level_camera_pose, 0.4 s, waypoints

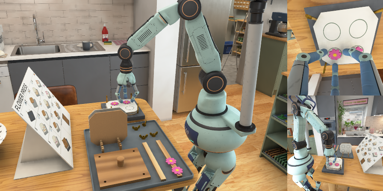R -77 530 1149, 1 100 1, -95 0 31, 46, tips 0 -31 147, 27 16 147, -27 15 146. Base. Camera 1545, 1 40 91, 100 -2 0
R481632537501600501405500531046t500500500i500500500m500500500 B500500500

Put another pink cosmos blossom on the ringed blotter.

R491624524500600501408500538053t500497500i502502500m497502500
